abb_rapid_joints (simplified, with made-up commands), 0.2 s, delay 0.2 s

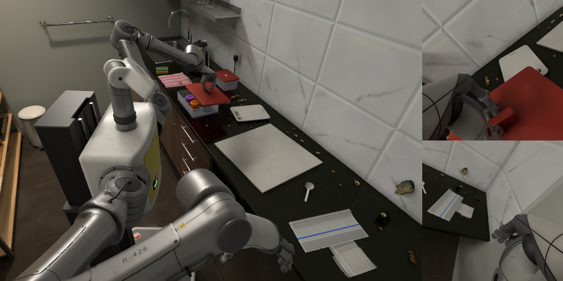R joints 76 121 -49 124 -73 70 -150, 402 -379 316, 0 0 -100, 100 0 0, 104, tips 9 -10 133, 25 112 135, 6 113 135, -11 113 131. L joints 62 141 -91 123 90 -33 31, 305 706 149, -6 -2 -100, -89 -46 7, 10, tips 16 -34 134, 25 -60 135, 7 -61 135, -11 -47 61. Torso joints 600. Base. Camera 291 -676 855, 3 79 -61, 100 0 4
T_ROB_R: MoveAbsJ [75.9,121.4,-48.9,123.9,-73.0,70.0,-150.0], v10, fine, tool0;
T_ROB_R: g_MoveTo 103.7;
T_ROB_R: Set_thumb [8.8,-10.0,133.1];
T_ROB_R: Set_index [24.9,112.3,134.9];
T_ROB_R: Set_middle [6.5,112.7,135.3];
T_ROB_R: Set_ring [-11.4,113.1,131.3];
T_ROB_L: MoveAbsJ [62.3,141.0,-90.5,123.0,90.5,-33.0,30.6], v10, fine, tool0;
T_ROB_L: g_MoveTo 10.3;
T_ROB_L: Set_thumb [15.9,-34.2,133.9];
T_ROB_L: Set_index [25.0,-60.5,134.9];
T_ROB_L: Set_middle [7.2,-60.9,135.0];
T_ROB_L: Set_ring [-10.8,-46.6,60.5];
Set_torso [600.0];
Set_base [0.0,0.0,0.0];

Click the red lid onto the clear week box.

T_ROB_R: MoveAbsJ [75.8,121.5,-49.0,123.9,-73.0,69.8,-150.0], v10, fine, tool0;
T_ROB_R: Set_index [24.9,112.2,134.9];
T_ROB_L: MoveAbsJ [66.8,141.8,-95.8,112.0,104.4,-35.4,9.3], v300, fine, tool0;
T_ROB_L: g_MoveTo 0.0;
T_ROB_L: Set_thumb [16.4,-55.1,126.9];
T_ROB_L: Set_index [23.0,-49.4,130.2];
T_ROB_L: Set_middle [5.7,-51.1,130.2];
T_ROB_L: Set_ring [-10.8,-45.9,60.8];
Set_base [0.1,0.0,0.0];
